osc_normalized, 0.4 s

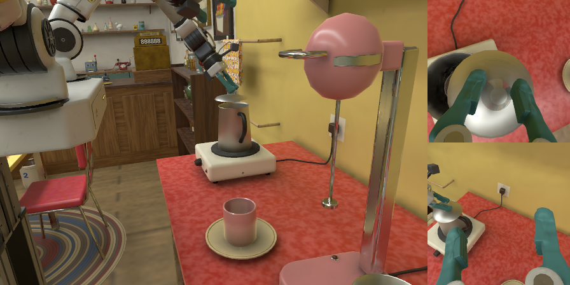R 431 -68 1384, 83 44 -35, 54 -79 29, 72. L 550 205 1168, 50 -34 -79, -55 -83 0, 27. Camera 240 -761 1326, 23 92 -32, 97 -26 -5

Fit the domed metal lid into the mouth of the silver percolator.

[0.000, 0.000, 0.000, 0.000, 0.000, 0.000, -1.00, 0.010, 0.011, -0.003, 0.000, 0.000, 0.000, 1.00]
